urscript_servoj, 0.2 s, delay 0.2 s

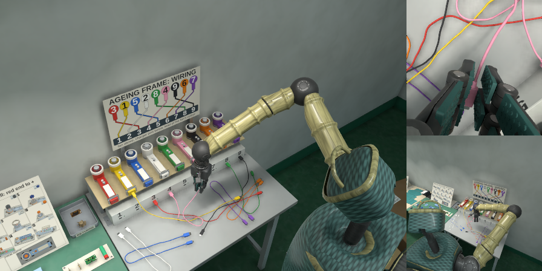R joints 115 30 53 107 106 62 -40, 707 -74 150, 1 0 -100, 96 28 1, 12. Torso joints 668. Camera -10 711 1464, 49 -54 -68, -73 -69 2
servoj([2.0146, 0.5189, 0.9260, 1.8732, 1.8438, 1.0790, -0.6955])
rq_move(228)
set_torso([0.668])

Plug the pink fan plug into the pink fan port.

servoj([1.9889, 0.6148, 0.9737, 1.8280, 1.8319, 1.1646, -1.4394])
rq_move(255)
